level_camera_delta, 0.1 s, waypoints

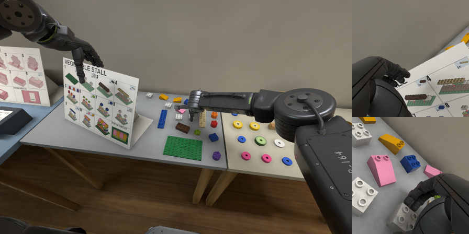R 84 506 496, 0 100 0, 17 0 99, 40, tips 13 13 105, 20 66 106, 5 64 105, -9 34 56, -18 33 50. L -260 210 398, 0 100 0, -15 0 -99, 81, tips 13 10 103, 18 -89 104, 3 -90 105, -11 -90 102, -24 -88 86. Base. Head 9 46. Camera 527, 0 72 69, 100 0 0

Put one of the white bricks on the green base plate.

R500503500500500500492t500504500i500494500m500495500r500500500l500500500 L500500500500500500500
